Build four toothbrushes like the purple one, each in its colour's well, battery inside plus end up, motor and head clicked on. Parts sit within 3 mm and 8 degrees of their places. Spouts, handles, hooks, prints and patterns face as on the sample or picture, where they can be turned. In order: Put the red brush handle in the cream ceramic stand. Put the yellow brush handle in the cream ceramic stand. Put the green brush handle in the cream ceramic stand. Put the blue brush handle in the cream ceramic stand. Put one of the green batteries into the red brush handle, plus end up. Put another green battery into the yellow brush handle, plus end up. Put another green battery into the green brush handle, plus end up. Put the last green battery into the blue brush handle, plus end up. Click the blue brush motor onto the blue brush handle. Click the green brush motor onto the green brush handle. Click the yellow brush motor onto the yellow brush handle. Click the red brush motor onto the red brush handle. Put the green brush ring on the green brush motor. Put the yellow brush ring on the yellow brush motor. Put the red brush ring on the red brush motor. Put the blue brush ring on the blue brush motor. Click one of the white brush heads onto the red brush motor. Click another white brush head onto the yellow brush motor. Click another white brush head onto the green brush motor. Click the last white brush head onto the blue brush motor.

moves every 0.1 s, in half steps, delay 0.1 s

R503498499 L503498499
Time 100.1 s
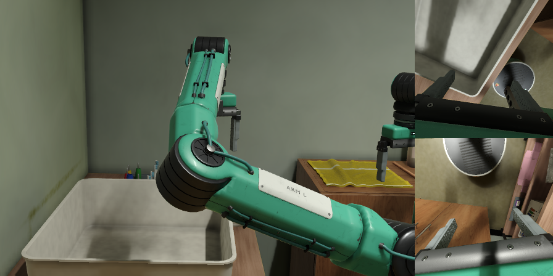C513 R618587539500600500405500469110e699546582 L501569522500600501595500531110e496556438

R503494499 L503494499
R503484499e499488502 L504484498e501486503
R504472498e499472502 L504470498e499470502
R504458498e499460502 L504456498e499458502
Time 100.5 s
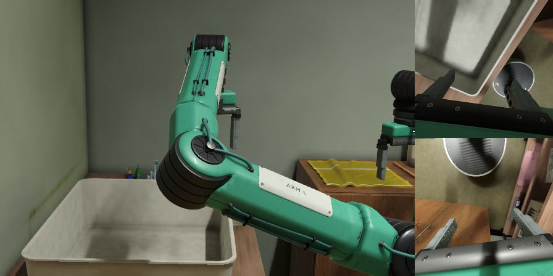C513 R618585539500600500405500469110e699545582 L501567522500600500595500531110e496555439

R504448498e498456499 L504446498e501452503
R501446498e498456499 L503444499e502450504
R501452498e498458499 L503450499e502454504
R503456499e497460501 L503456499e501458503
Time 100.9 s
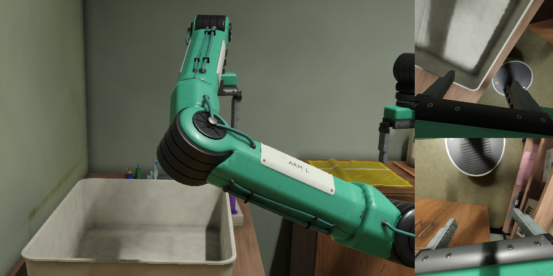C513 R618575539500600500405500469110e699536581 L501556522500600501595500531110e496545439

R503458499e499460502 L503456499e499458502
R503458499e499460502 L504456498e499456502
R504458498e499460502 L504458498e499458502
R504456498e499460502 L504456498e499458502
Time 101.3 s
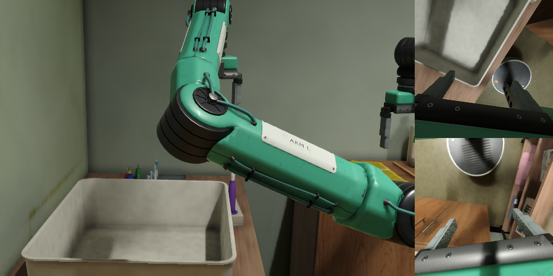C513 R618566539500600500405500469110e699527581 L501547522500600500595500531110e496536439

R504456498e499458502 L503454499e501456503
R503454499e499458502 L503454499e501454503
R503454499e499458502 L503454499e501454503
R503462499e499460502 L504460498e500460500
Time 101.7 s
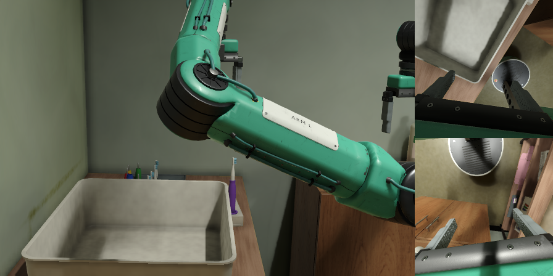C513 R618558539500600500405500469110e699518581 L501539522500600501595500531110e496527439

R504474498e498468503 L504472498e497468498
hold
hold
hold
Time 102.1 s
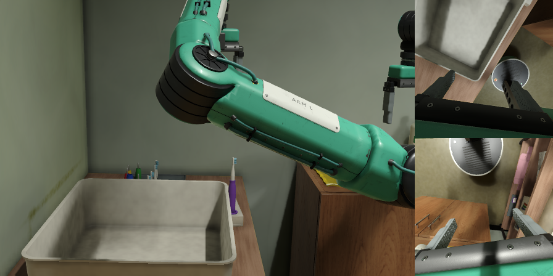C513 R618552539500600500405500469110e699511582 L501534522500600501595500531110e496520438

hold
hold
hold
B502499504
B506497511
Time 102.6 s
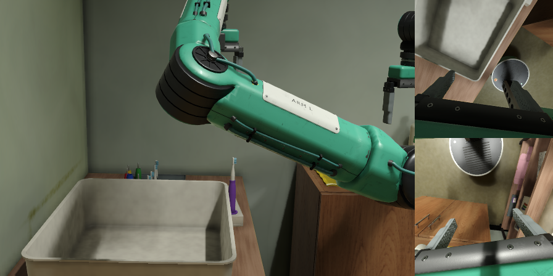C513 R618552539500600500405500469110e699511582 L501534522500600501595500531110e496521438

B511495520
B515493529
B520492537
B524490544
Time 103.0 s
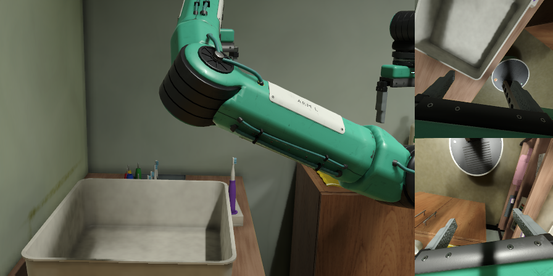C513 R614552542500600500407500462110e693511589 L498534517500600500593500538110e498521435

R501498498 B528488551
B531487558
B535486565
B538485570
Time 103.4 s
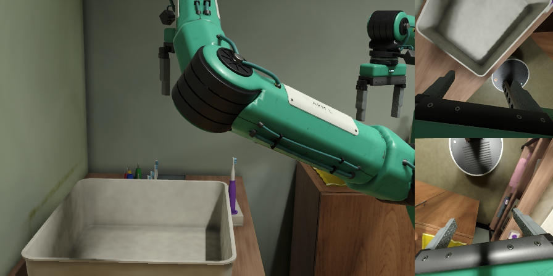C513 R603552548500600500413500451110e674511606 L492534507500600500587500550110e503521425

B540484574
B542484578
B544483582
B546483584
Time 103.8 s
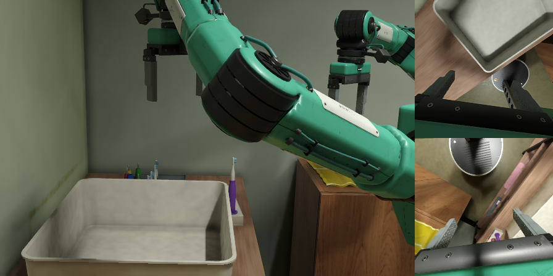C513 R583552554500600500428500431110e642511625 L485534488500600500572500569110e514521412

B547482585
B546482585
B546482585
L505496499 B546483584
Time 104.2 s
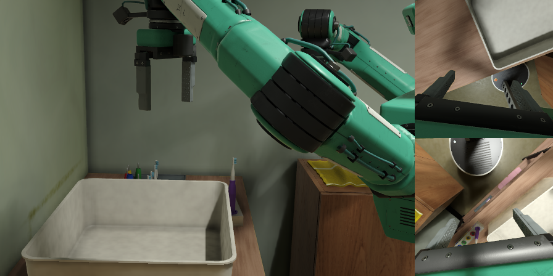C513 R564552555500600500444500417110e601511638 L482534469500600500555500583110e530521400

B545483582
B543484579
B541484576
B538485571
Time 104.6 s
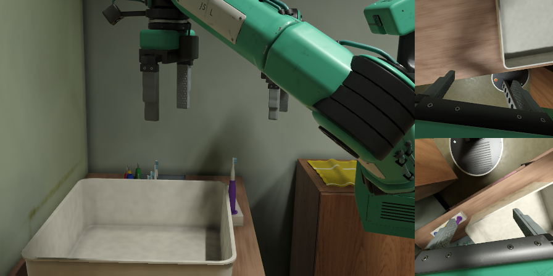C513 R541552551500600500469500405110e559511641 L485534446500600500531500595110e547521393

B535486565
B532487559
B528488553
B524490546
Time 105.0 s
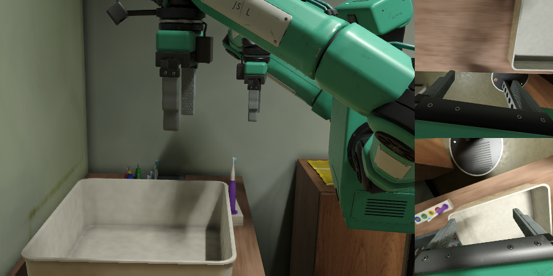C513 R526552544500600500487500401110e526511636 L491534431499600500513500599110e562521390

B520491538
B516493530
B512495522
B508497514
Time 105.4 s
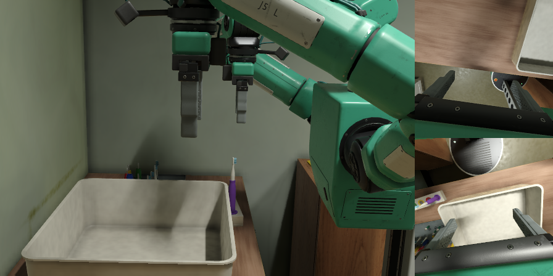C513 R518552539500600500497500400110e507511630 L495534423499600500502500600110e571521390

hold
hold
hold
hold
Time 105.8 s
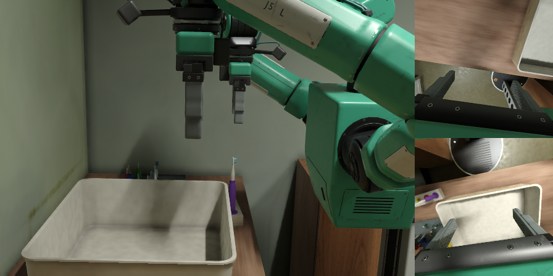C513 R517552538500600500499500400110e503511629 L496534422499600500501500600110e573521390

hold
R499500506500502500500
R491506523501508503500
R480514544500516504500
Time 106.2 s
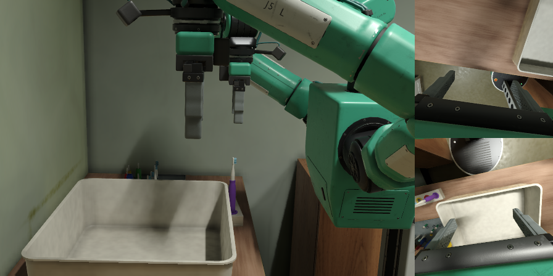C513 R517552539500600500498500400110e503511629 L496534422500600500501500600110e573521390

R467522569500526507500
R457528586500534507500
R452532590502536508500e525520586
R452532590504536509500e530520582
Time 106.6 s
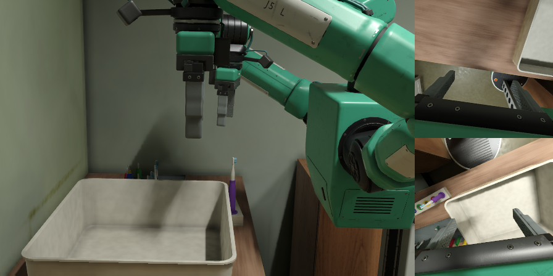C513 R509558553495600501478499403110e505515642 L496533422499600500501500600110e573521390

R453530588504536509500e532522578
R455530590504538509500
R454530591505538508500
R453530593505536508500
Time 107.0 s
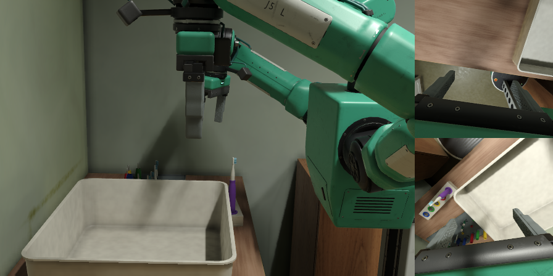C513 R499565572490599505452500412110e512519659 L496534422499600500501500600110e573521390

R453530593505536508500
R454530591506536509500e535526554
R455532590507536507500e534524549
R455530590507536507500e532524543
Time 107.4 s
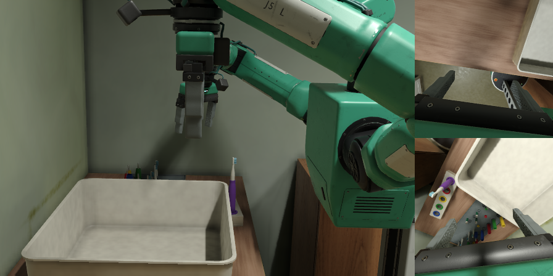C513 R489571591487598512431500428110e520526672 L496533422499600500501500600110e573521390

R455530592507536507500
R457528589507534507500
R465524572507528504500
R475516553505520503500
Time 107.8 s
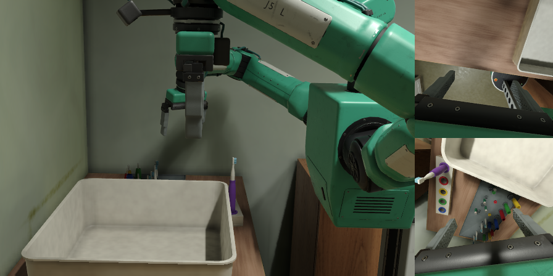C513 R479578610488597520415500447110e527532681 L496533422499600500501500600110e573521390

R488508528503512502500
hold
hold
hold
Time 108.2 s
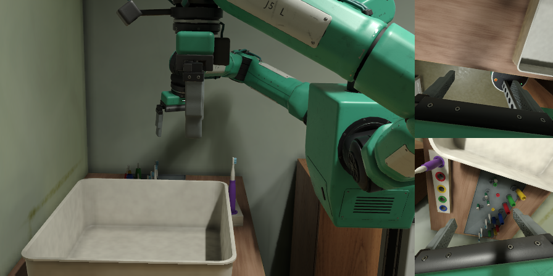C513 R477580615489597523411500454110e529534683 L496533422499600500501500600110e573521390

hold
hold
R503496502
hold
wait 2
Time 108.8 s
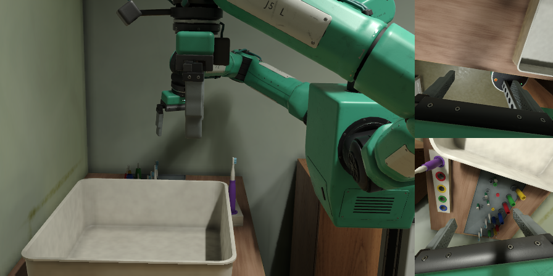C513 R477579615488597523411500454110e529534683 L496533422499600500501500600110e573521390

R484516514497512498492
R464534528494524499479
R444552541490536496500e495524504
R433560548488544497487
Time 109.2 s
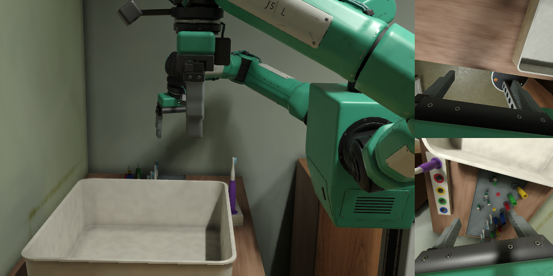C513 R473583618491597522408500461089e528536683 L496533422499600500501500600110e573521390

R427564551488548497500
R425566550488550500487
R425564550487550502500
R425564550487548502487
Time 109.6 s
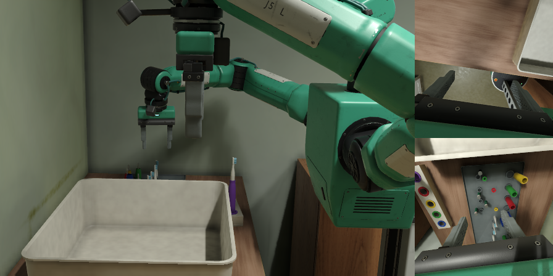C513 R458596628500599515400501494063e526543683 L496533422499600500501500600110e573521390

R422564551487548502500
R423566549488548504490e474526482
R428572545490544505500
R438576540491538506500
